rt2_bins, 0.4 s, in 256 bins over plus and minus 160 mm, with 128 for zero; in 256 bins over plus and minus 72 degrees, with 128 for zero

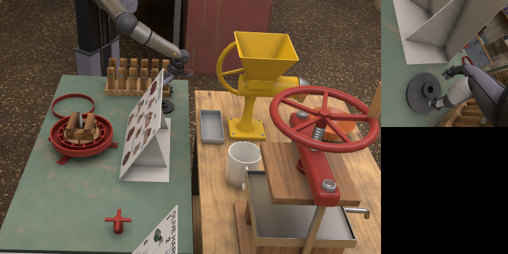R 466 -253 67, -1 0 -100, -49 -87 1, 62, tips 12 2 104, 20 76 105, 5 76 105, -8 34 55. Base. Camera 1346 -1772 1225, -35 72 -60, 88 47 6

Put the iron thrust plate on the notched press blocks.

0 128 127 124 128 128 128 59 128 128 128 128 128 128 128 128 128 128 128 128 128 128 128
